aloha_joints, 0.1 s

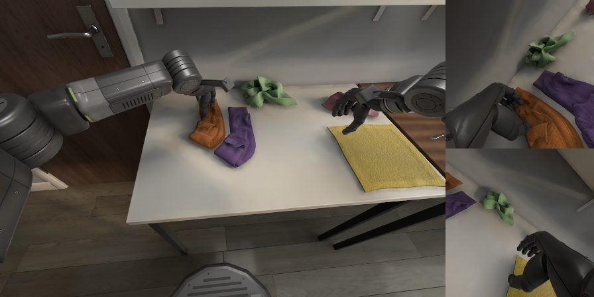R joints 83 81 -64 116 -115 66 -138, 511 -387 113, 8 0 -100, 99 -7 8, 52, tips 15 13 124, 21 80 125, 4 80 125, -13 81 122, -28 83 109. L joints 99 17 -89 78 60 -61 48, 649 -6 64, 4 -2 -100, -94 34 -5, 36, tips 15 -21 125, 21 -72 125, 4 -72 125, -13 -73 121, -28 -75 109. Torso joints 174. Base. Head -5 42. Camera 164 -9 466, 61 -6 -79, -9 -100 1
[1.724, 0.303, -1.558, 1.362, 1.047, -1.066, 0.845, 0.37, 0.015, -0.021, 0.125, 0.021, -0.072, 0.125, 0.004, -0.072, 0.125, -0.013, -0.073, 0.121, -0.028, -0.075, 0.109, 1.452, 1.413, -1.124, 2.019, -2.011, 1.158, -2.413, 0.54, 0.015, 0.013, 0.124, 0.021, 0.080, 0.125, 0.004, 0.080, 0.125, -0.013, 0.081, 0.122, -0.028, 0.083, 0.109, 0.174, 0.000, 0.000, 0.000, -0.087, 0.732]

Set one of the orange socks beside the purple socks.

[1.721, 0.246, -1.559, 1.277, 0.996, -1.100, 0.946, 0.38, 0.015, -0.022, 0.125, 0.021, -0.072, 0.125, 0.004, -0.073, 0.125, -0.013, -0.073, 0.121, -0.028, -0.074, 0.109, 1.452, 1.413, -1.124, 2.019, -2.011, 1.158, -2.413, 0.54, 0.015, 0.013, 0.124, 0.021, 0.081, 0.125, 0.004, 0.081, 0.125, -0.012, 0.080, 0.122, -0.028, 0.083, 0.109, 0.174, 0.000, 0.000, 0.000, -0.087, 0.732]
